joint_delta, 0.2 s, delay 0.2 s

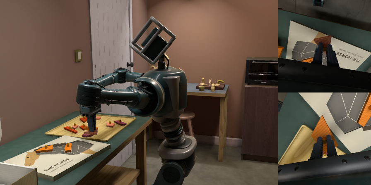R joints 95 6 -97 89 95 -84 120, 420 53 106, 1 0 -100, 61 79 0, 12. L joints 121 68 -114 136 -77 85 -115, 308 241 157, -1 -1 -100, 1 100 -1, 12. Torso joints 423. Base. Camera -397 1509 616, 34 -92 -20, -94 -34 -2

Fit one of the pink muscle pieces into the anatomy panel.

R500462507484501494532488 L511556505508499539441488 B500500500
